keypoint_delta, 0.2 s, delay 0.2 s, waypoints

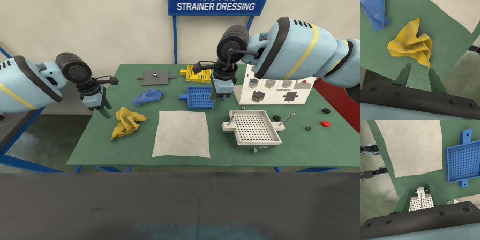R 136 347 337, 0 100 0, -1 0 100, 45. L -318 412 341, 0 100 1, 25 1 -97, 45. Base. Head 0 54. Camera 571, 0 81 58, 100 0 0

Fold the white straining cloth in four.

R501521501498500500498500500 L528506501500499500498500499 B500500500 E500500
